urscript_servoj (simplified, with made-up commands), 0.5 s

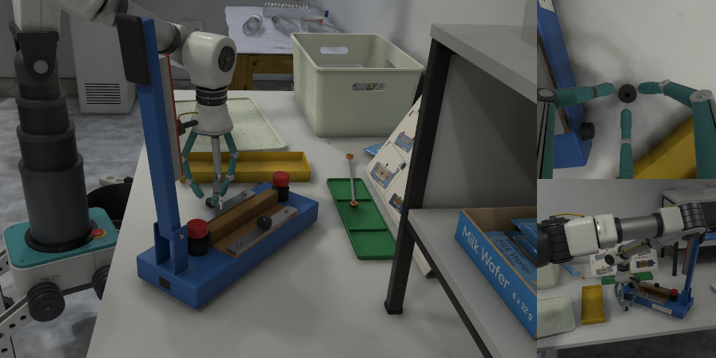R joints 81 112 -117 133 65 -60 -49, 234 -525 730, 0 0 -100, 24 97 0, 36, tips 0 -24 199, 21 12 200, -21 12 200. Torso joints 316. Base. Camera -184 -1440 1282, 46 76 -45, 87 -50 4
servoj([1.4219, 1.9484, -2.0409, 2.3193, 1.1283, -1.0455, -0.8577])
rq_move(203)
set_thumb([0.000, -0.024, 0.199])
set_index([0.021, 0.012, 0.200])
set_middle([-0.021, 0.012, 0.200])
set_torso([0.316])
set_base([0.000, 0.000, 0.0000])

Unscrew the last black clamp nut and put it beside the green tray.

servoj([1.4983, 2.0418, -1.8828, 2.3100, 1.3078, -1.2137, -0.6191])
set_index([0.020, 0.012, 0.199])
set_base([0.000, 0.000, 0.0001])
